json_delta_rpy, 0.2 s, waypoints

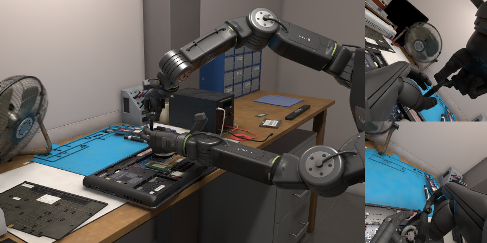R 665 -248 134, 8 -5 -100, 35 -93 7, 2, tips 15 28 89, 16 48 91, 5 38 53, -9 36 47, -18 35 43. L 662 -234 110, 23 -97 1, -97 -23 0, 23, tips 13 -22 105, 20 -57 106, 5 -57 105, -8 -34 55, -18 -33 50. Camera 730 846 450, -14 -95 -28, -99 14 0

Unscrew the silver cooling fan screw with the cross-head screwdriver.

{"right": {"position": {"x": -1.4, "y": 4.3, "z": -4.0}, "rotation": {"roll": 0.2, "pitch": 0.5, "yaw": 25.6}, "grip": 0.00, "thumb": {"thumb_x": 1.5, "thumb_y": 12.1, "thumb_z": -3.9}, "index": {"index_x": 2.1, "index_y": -13.2, "index_z": -7.8}, "middle": {"middle_x": 0.0, "middle_y": 0.0, "middle_z": -0.1}, "ring": {"ring_x": -0.3, "ring_y": -0.6, "ring_z": -0.4}, "little": {"little_x": 0.6, "little_y": -0.7, "little_z": 0.6}}, "left": {"position": {"x": 0.7, "y": -0.9, "z": -0.8}, "rotation": {"roll": 0.1, "pitch": 0.0, "yaw": 0.3}, "grip": 0.29, "thumb": {"thumb_x": -0.1, "thumb_y": -0.1, "thumb_z": 0.0}, "index": {"index_x": 0.0, "index_y": 0.8, "index_z": 0.0}, "middle": {"middle_x": 0.0, "middle_y": 0.7, "middle_z": 0.0}, "ring": {"ring_x": -0.1, "ring_y": -0.7, "ring_z": -0.4}, "little": {"little_x": 0.2, "little_y": 0.0, "little_z": 0.1}}}
